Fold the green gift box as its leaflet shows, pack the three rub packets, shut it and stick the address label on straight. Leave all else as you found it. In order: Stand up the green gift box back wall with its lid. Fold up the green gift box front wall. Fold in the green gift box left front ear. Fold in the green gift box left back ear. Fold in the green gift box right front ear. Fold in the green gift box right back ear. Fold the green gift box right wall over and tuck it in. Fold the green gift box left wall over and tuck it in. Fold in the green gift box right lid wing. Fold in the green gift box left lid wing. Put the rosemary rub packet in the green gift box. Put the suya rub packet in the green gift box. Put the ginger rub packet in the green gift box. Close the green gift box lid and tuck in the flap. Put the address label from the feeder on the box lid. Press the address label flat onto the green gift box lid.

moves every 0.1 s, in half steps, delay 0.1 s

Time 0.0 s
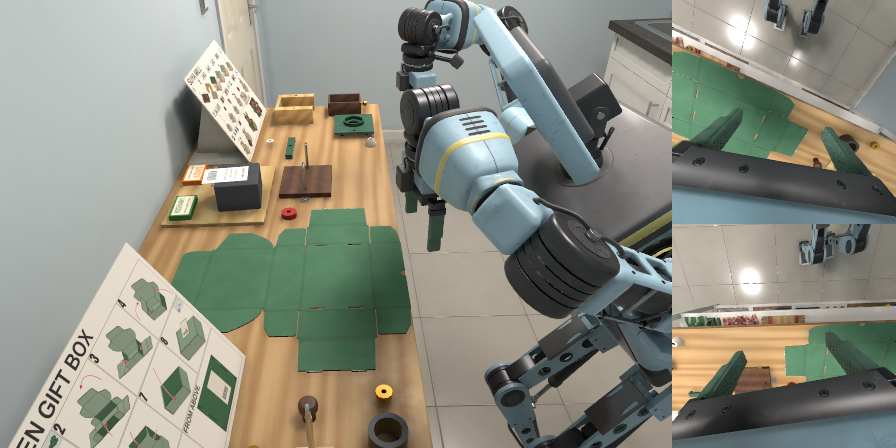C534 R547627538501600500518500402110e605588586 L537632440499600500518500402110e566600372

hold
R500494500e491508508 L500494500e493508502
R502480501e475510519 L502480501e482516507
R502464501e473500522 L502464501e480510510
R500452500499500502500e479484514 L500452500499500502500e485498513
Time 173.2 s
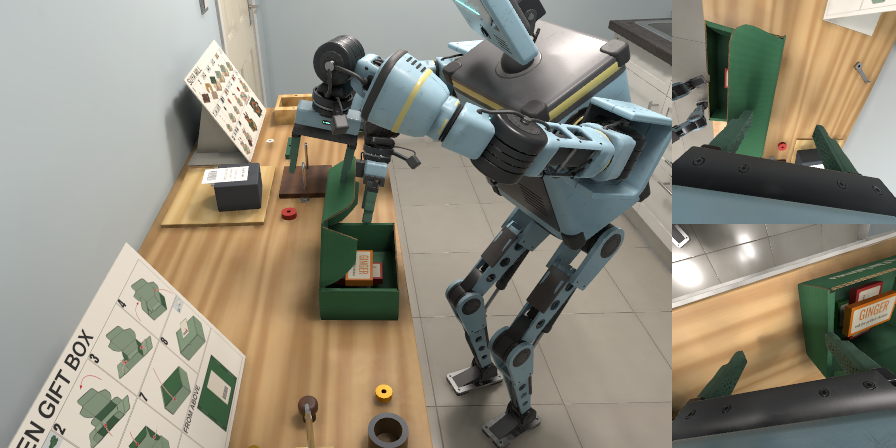C534 R516670510481595473495472404110e508617599 L492619469477597501403477506085e571598446

L536522495
L535524497
L534528496
L532532497
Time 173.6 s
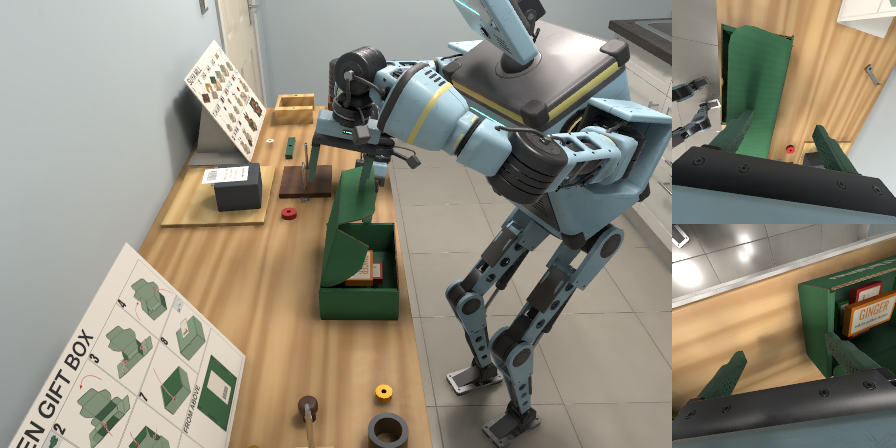C534 R516670510481595473495472404110e508618599 L501623468477597501403476506084e577603437

L528534496
L525536497
L520540498e519516479
L512542497500500497494
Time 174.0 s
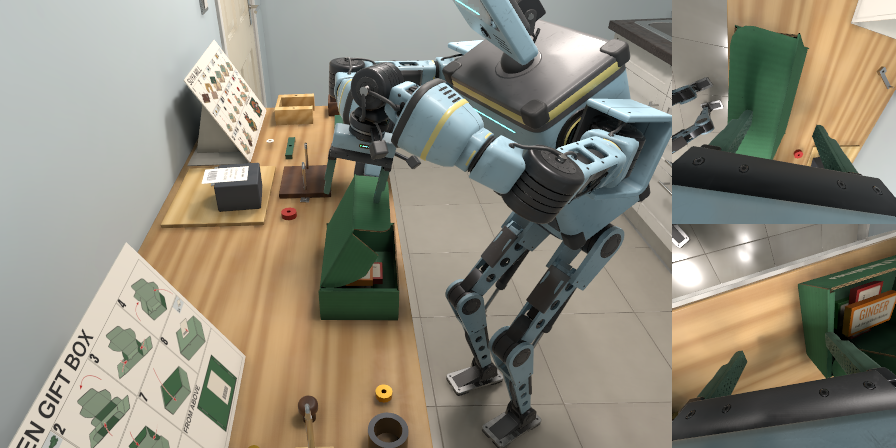C534 R516670510481595473495472404110e508618599 L507631468477597502403477506085e581607430

L508542499
L504540498500500497485
L504530498
L501522498500500500486
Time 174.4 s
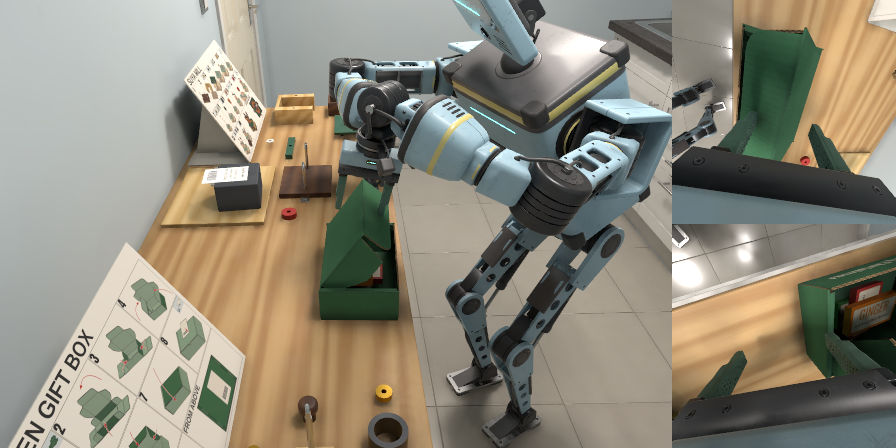C534 R516670510481595473495472404110e508618599 L510639468479598501402479506065e583611428

L501516498
L501514498500500503491
L504520498
L506528499502500501503
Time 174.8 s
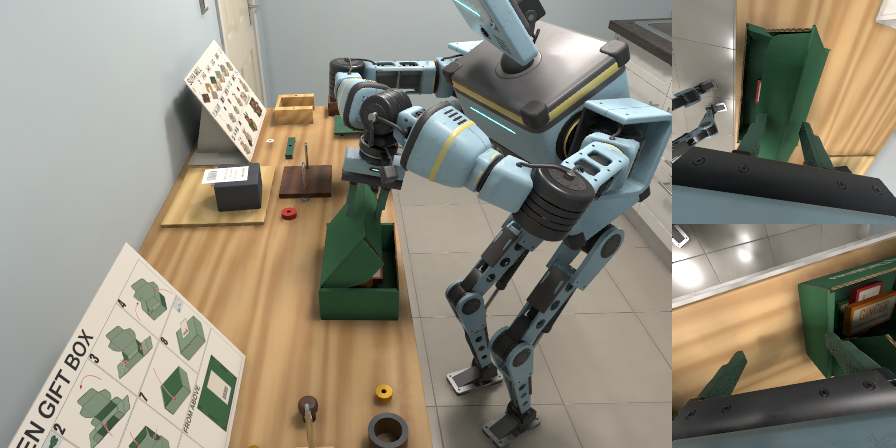C534 R516670510481595473495472404110e508618599 L512642468479598501402479506043e585613426

L510536497
L514542498500500503504
L514546498
L511548499500502503507
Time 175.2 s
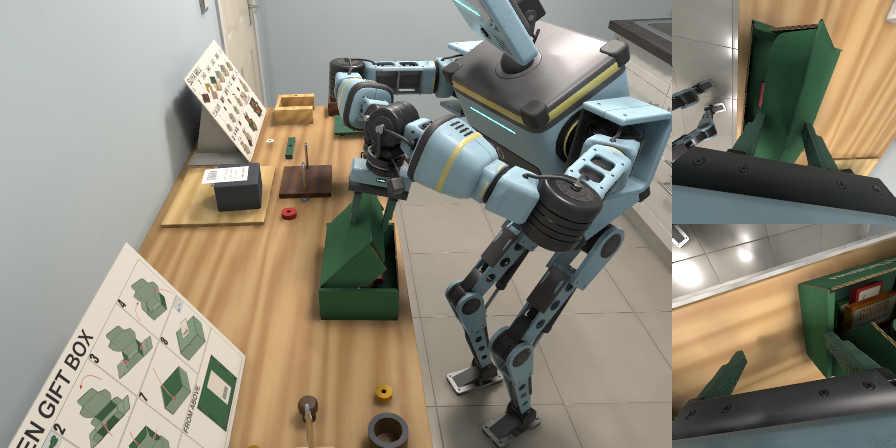C534 R516670510481595473495472404110e508618599 L515648467477597502403477506052e588617423

L507548498e518518486
L507548498499500502503
L510542497
L514536498500500500507
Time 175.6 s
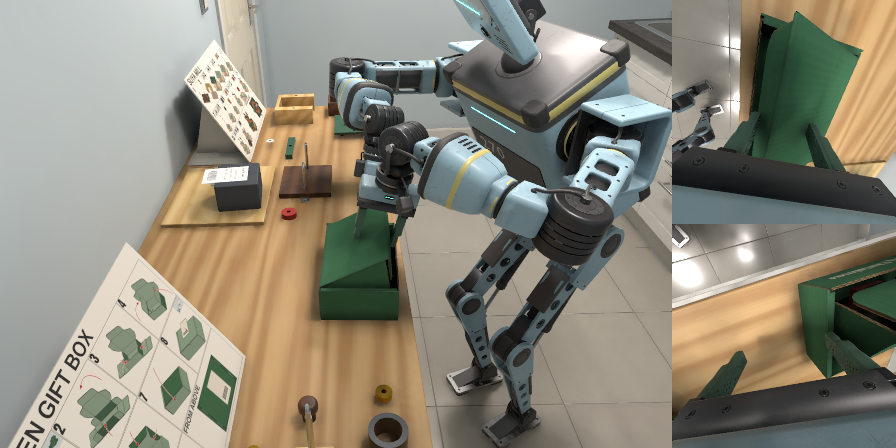C534 R516670510481595474495472404110e508617599 L518657467475597502403475506064e592621420

L518526496
L520520498
L514528498500500497500
L507536498
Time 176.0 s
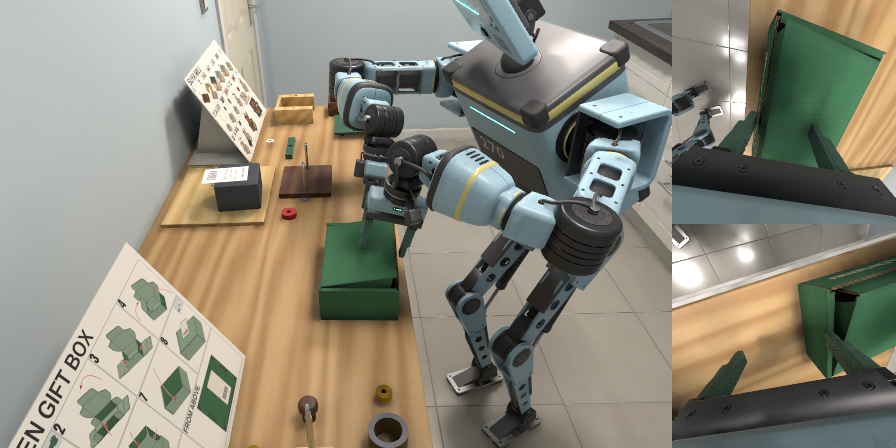C534 R516670510481595473495472404110e508618599 L521662467474597502404474506071e595624418

L501526498
L498506499
L498480499
L498456499
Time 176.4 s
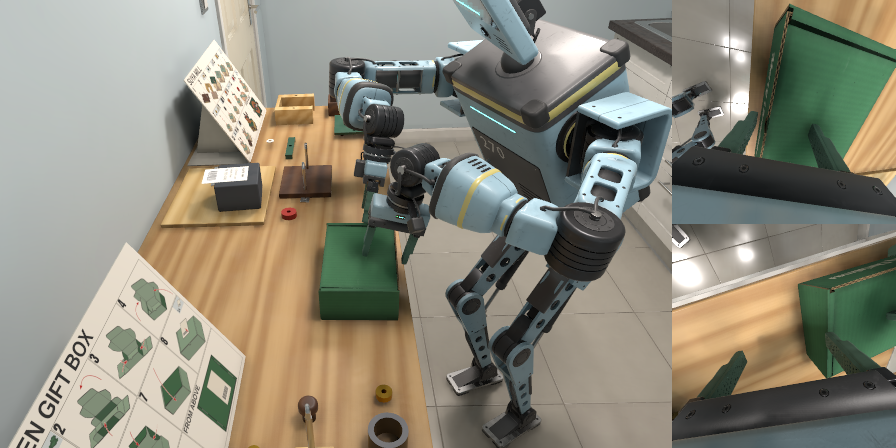C534 R516670510481595473495472404110e508618599 L522666467474597502404474506072e596626418

L497460500
hold
hold
hold
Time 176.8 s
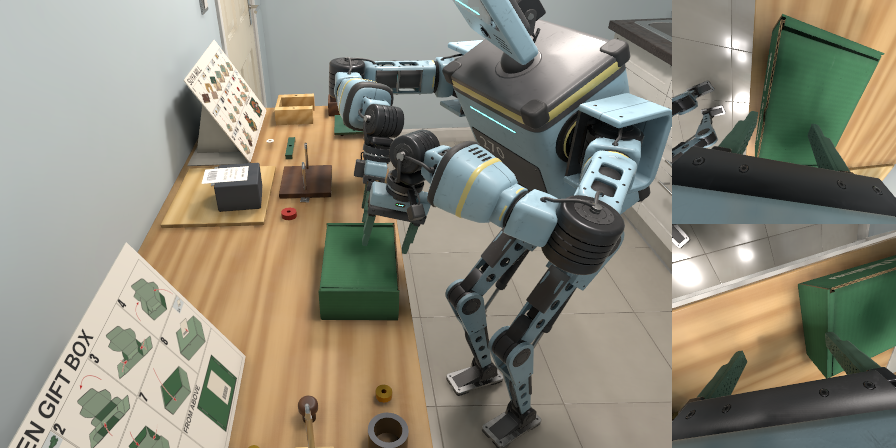C534 R516670510481595473495472404110e508618599 L522660467475597502403475506071e595623418

R500492503 L519466495508494499460
R504468508511500499460 L541432493518490499460e540476478
R518444529519502502460 L551418494521488499464e546470477
R534434557528502504460 L551420496521488499500e542472482
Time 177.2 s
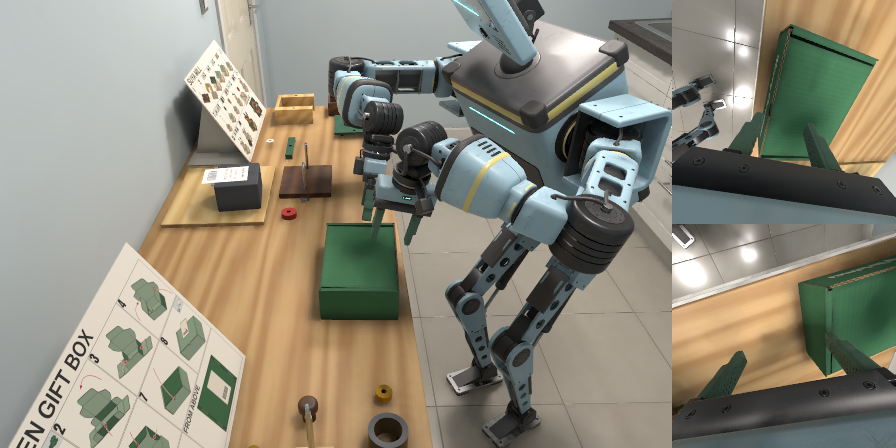C534 R516667511482595476495475403109e508616598 L526653466475597507403475501050e599620416

R539434573531504506460 L550420498522488497500
R541436575531504506470 L546428496521490496500
R540434572532504505500e518432499 L528456496511494499500
R539438568530506503500e526416505 L508486499
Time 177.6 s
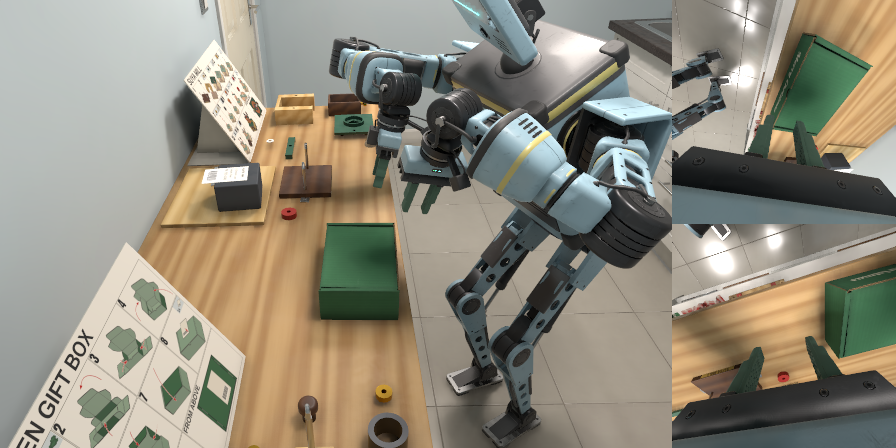C534 R524652525477597497494495400052e510603598 L538635465475595521403477489028e608615412

R523462543519504502500e522438504
R508488516
R499500504503500500500
hold
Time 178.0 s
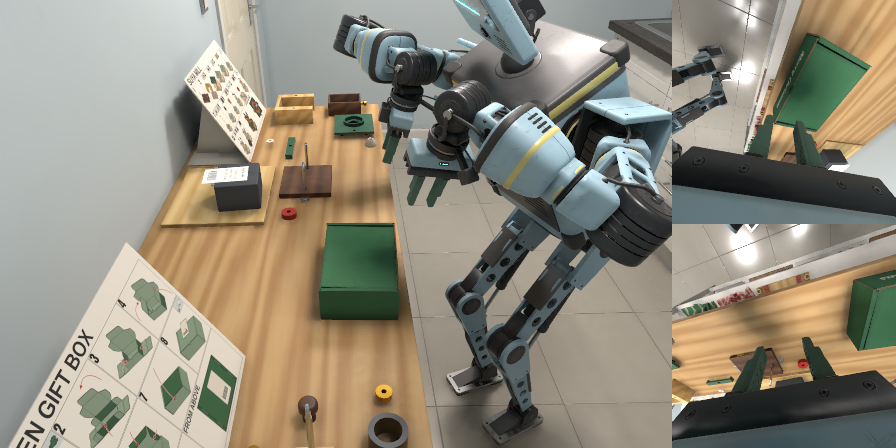C534 R530644535476596511491509401050e514591599 L539633465475595521403478487028e609614412

hold
B501501500
B502504499
B503507498
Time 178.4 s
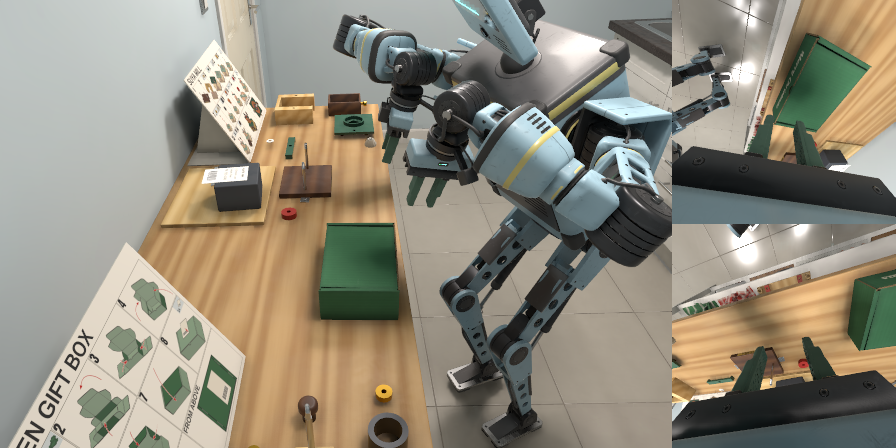C534 R529643535476596512491510401050e514591599 L539633465475595521403478487028e609614412

B505509497
B506511497
B508514496
B509516495
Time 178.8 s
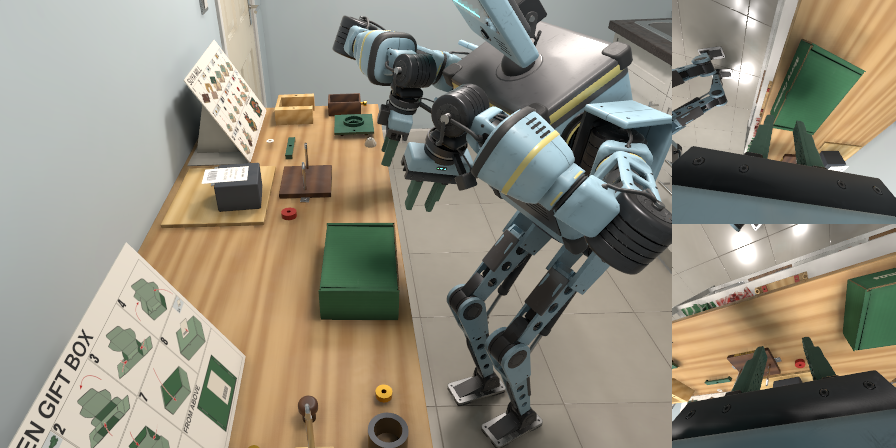C534 R529643531476596512491510401050e514591596 L537633461476595521403478488028e607614408

B510518494
B511521494
B513523493
B514525492
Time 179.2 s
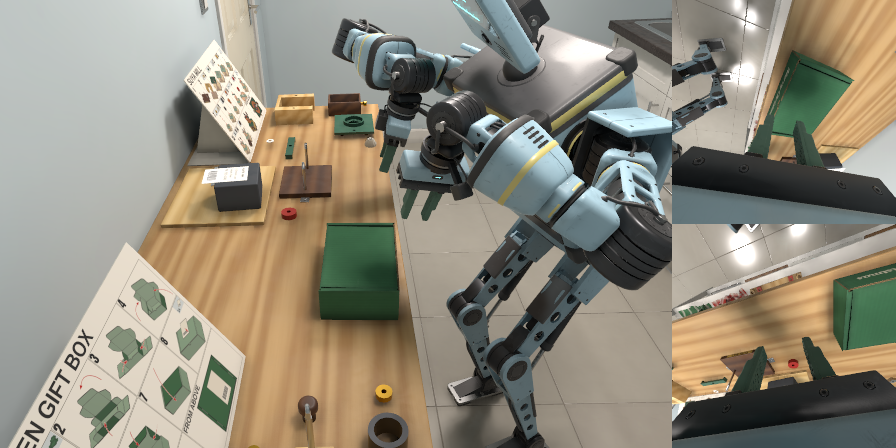C534 R527643523476596512489510401050e514591589 L534633453476595522403478490028e604614399

B515527492
B516529491
R501500498 B517531491
B518532490
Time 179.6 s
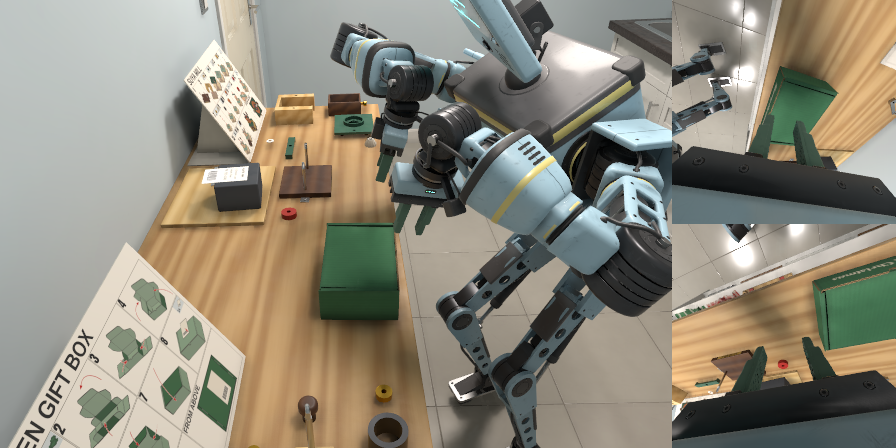C534 R524643512476596513486510401050e513591578 L530633442477595523403478493028e598614386

B519533490
B519535490
B520536489
B520537489
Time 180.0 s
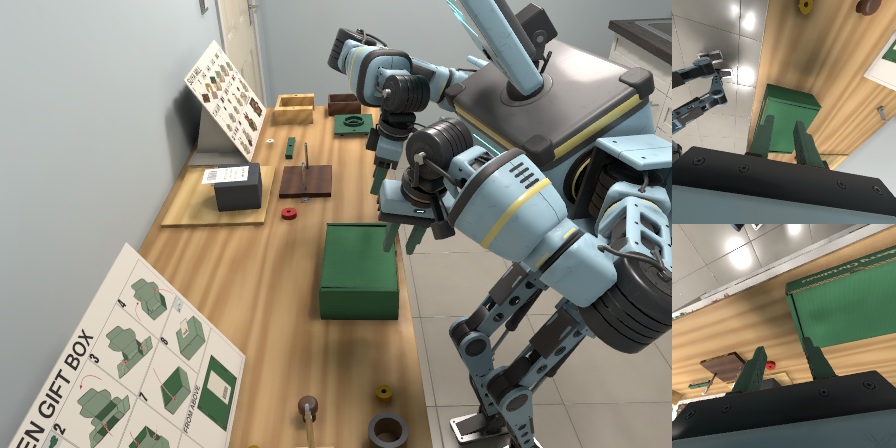C534 R521644498477596514483510402050e511591565 L524633428477595523403478496028e591614371

B521537489
B521538488
B522539488
B522539488
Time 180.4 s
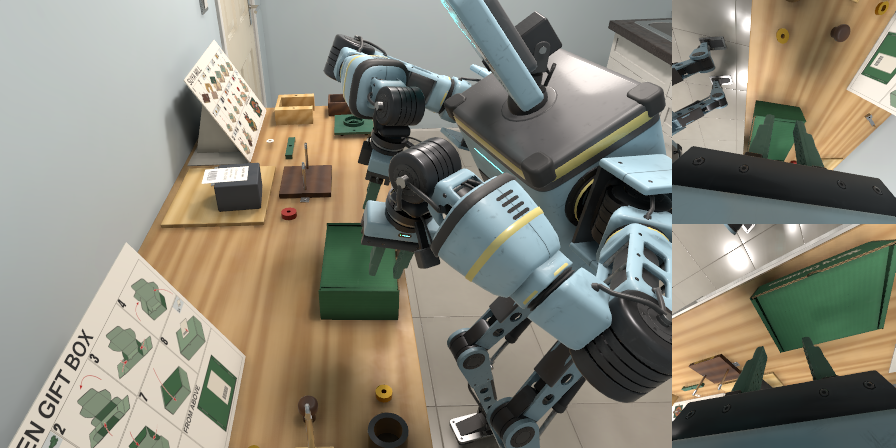C534 R516644483477596515480510403050e509591550 L517634413478595524402478499028e581614353

B522539488
B522539488
B522539488
B521539488
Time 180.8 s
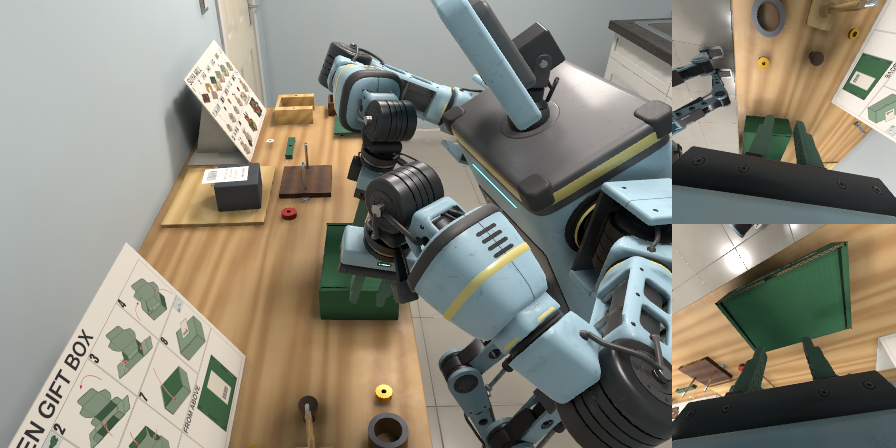C534 R511644467478596516476510403050e506591535 L509633397479595525403478503028e571614336

B521538489
B521537489
B520536489
B520536489
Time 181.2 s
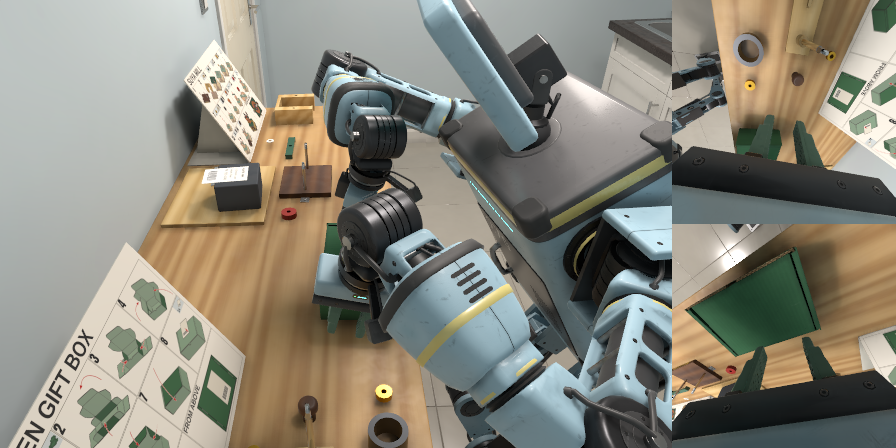C534 R505644452478596516473510404050e503591520 L501634382480595526403478506028e561614319

B519535490
B518533490
B517531490
B517530491
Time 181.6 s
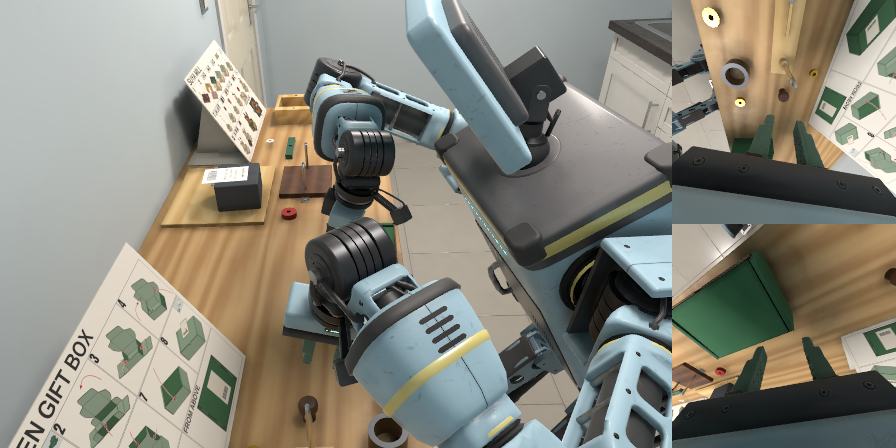C534 R500644439479596517470510405050e500591507 L493634369481595526403478509028e551614304

B516528492
B515526492
B513524492
B512522493
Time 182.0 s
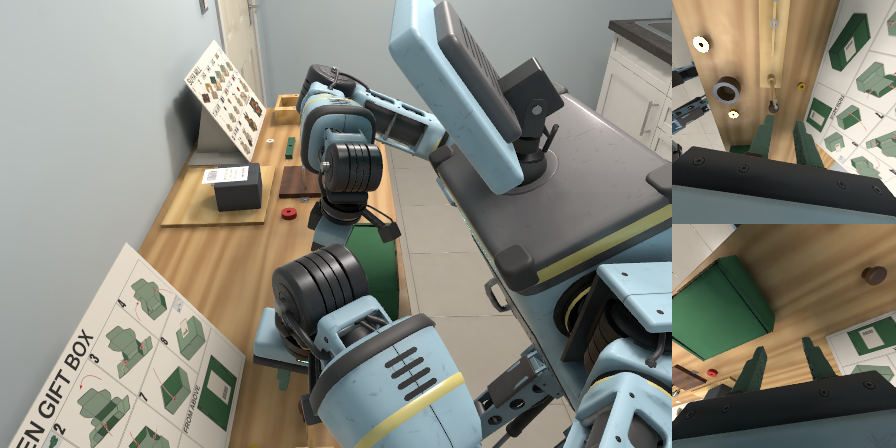C534 R495644429479596518467510406050e497591496 L486634359482595527403478512028e542614291

B511520494
B510518495
B508516496
B507513496
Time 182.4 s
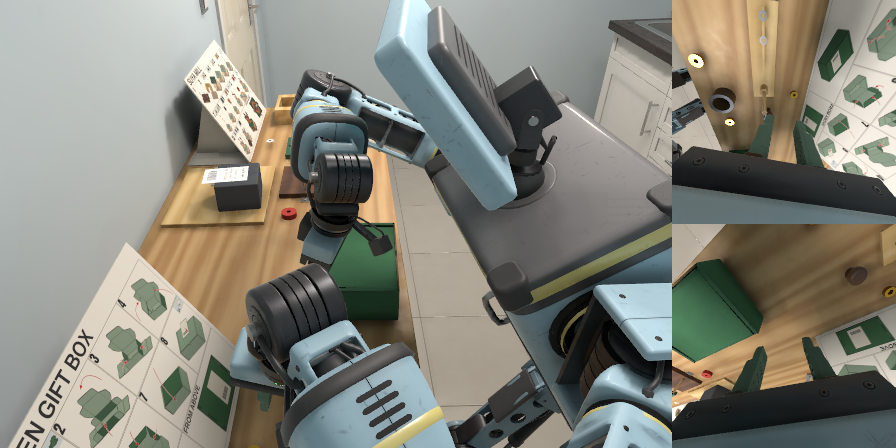C534 R491644421480596518465510407050e494591488 L482634352482595527403478513028e536614283

B506510496
B504508497
B503505499
B502503500
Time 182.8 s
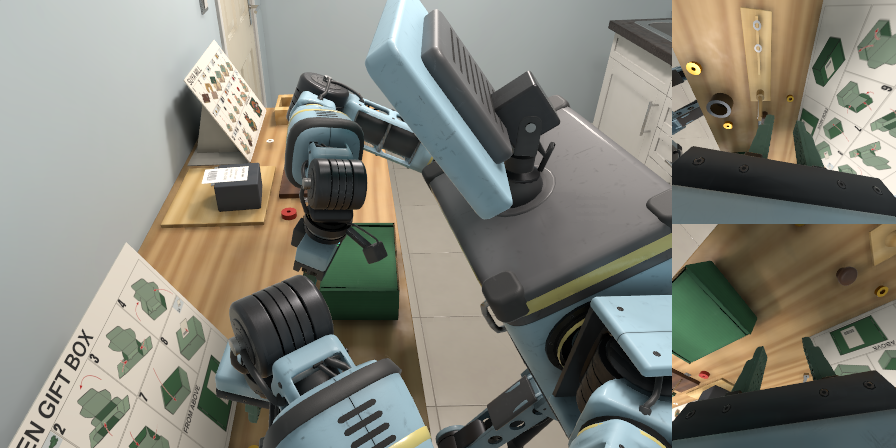C534 R490644418480596518464510407050e493591484 L479634349482595527404478514028e533614278

hold
hold
hold
R475502542508498499494e514482528
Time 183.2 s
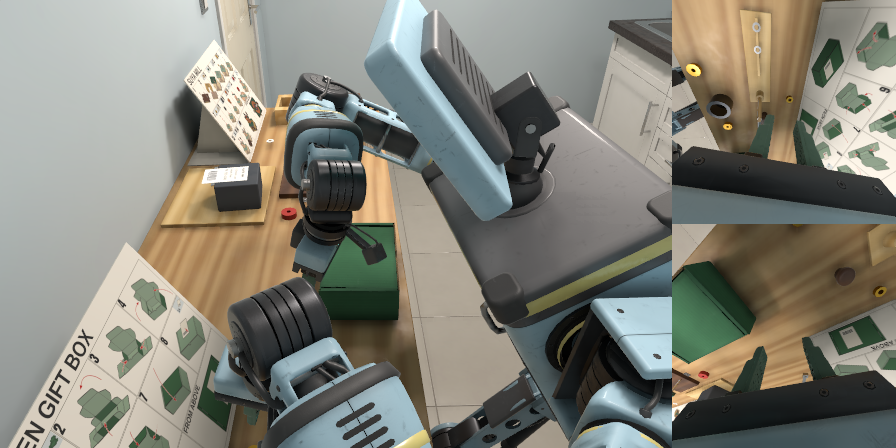C534 R489644417480596518465510407050e493591483 L479634348482595527404478514028e532614278

R450502580518496496500e520484553
R442502597519496495500e516502561
R442504597522496494500e518496555
R444502596521494496500e523486546
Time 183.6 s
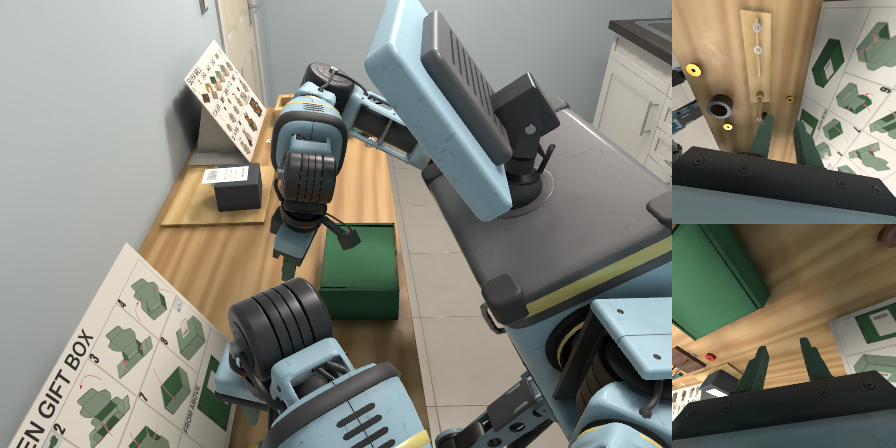C534 R480644434482594529468522408044e496590493 L479634348482595527404478514028e532615278

R445500594521494496500e520496546
R444502596521496496500e514510541
R441502596521496496500e512512537
R442502594521496496500e517498531
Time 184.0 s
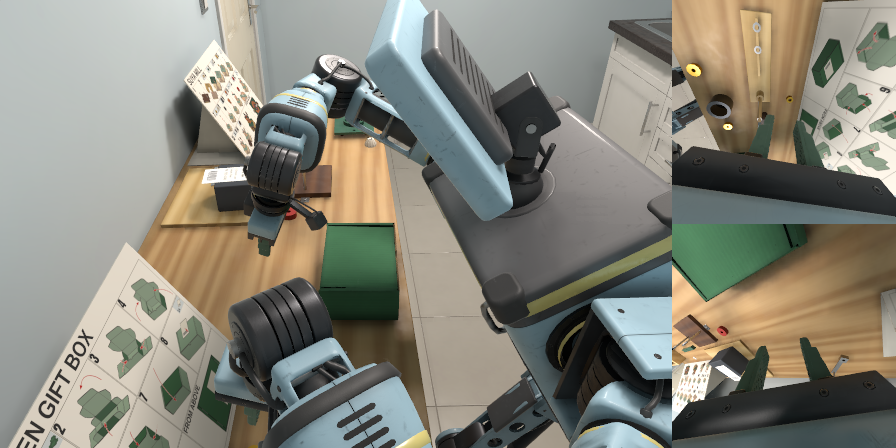C534 R467645455485589542473537411044e500589503 L479634348482595527404478514028e532615278

R445500594522494497500e518488522
R443500593522494497500e512498520
R442500594521496496500e508506519
R442500594522496494500
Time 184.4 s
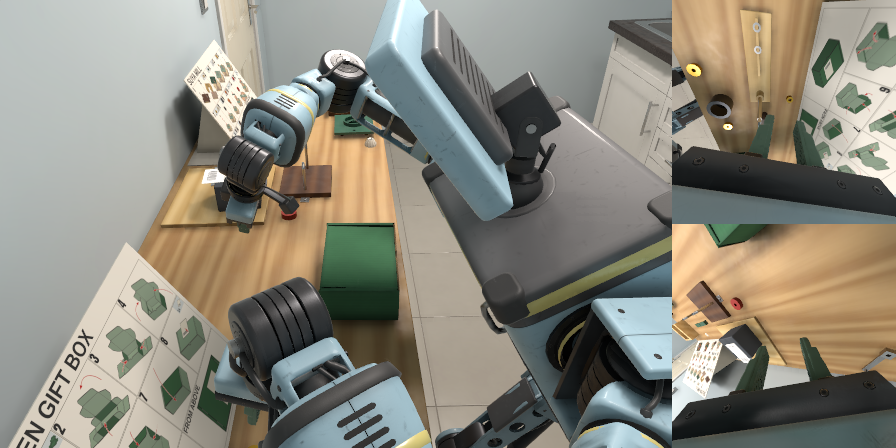C534 R455645476486582555478552417044e503589509 L479633348482595527404478514028e532614278

R443500593521494496500
R443500593521494496500
R443500593521494496500
R442500591522494497500
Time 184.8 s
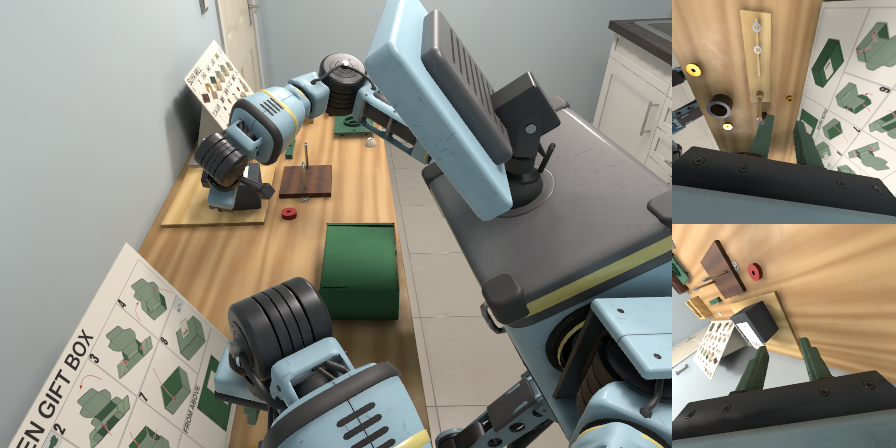C534 R442646496487573567483565426044e504592512 L479634348482595527404478514028e532614278

R442500591522494497500
R442500591521494496500
R442498591521494496500
R440498590521494496500
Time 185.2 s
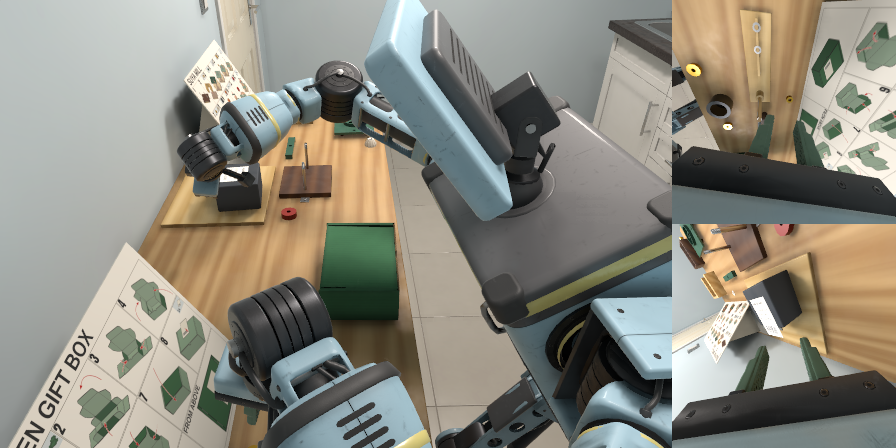C534 R430646517487563577489576436044e502596513 L479634348482595527404478514028e532614278

R445498584521496496500
R466500550
R487500513504496501500
R497498498
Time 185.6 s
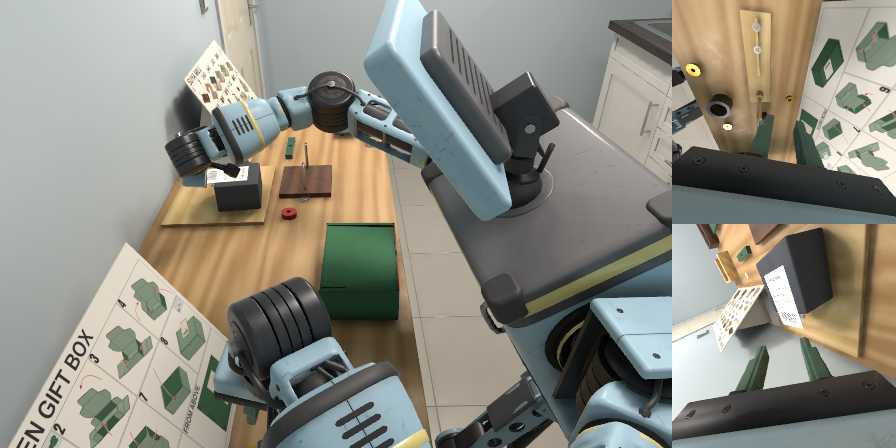C534 R421646532487554583492583445044e499600511 L479634348482595527404478514028e532614278

hold
hold
hold
R498502499
hold
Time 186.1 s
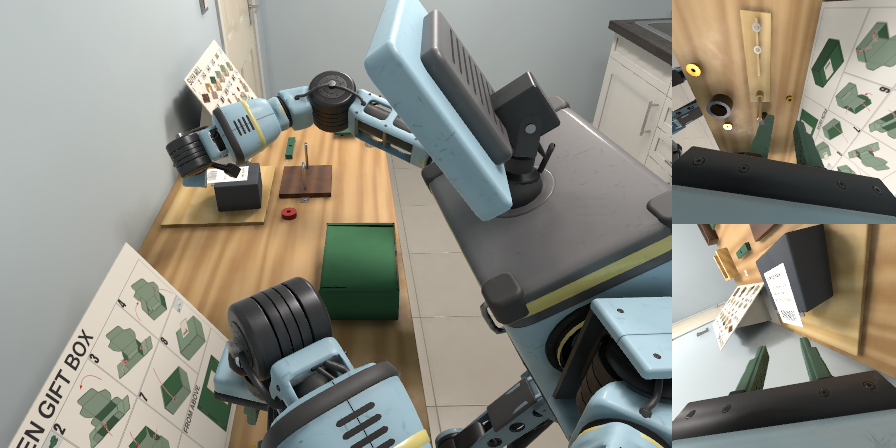C534 R421646531486554583493583445044e500600511 L479634348482595527404478514028e532614278

R498500499
R498500499
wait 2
R499518502515504504490e491520493
R498534503531506506500e475546483
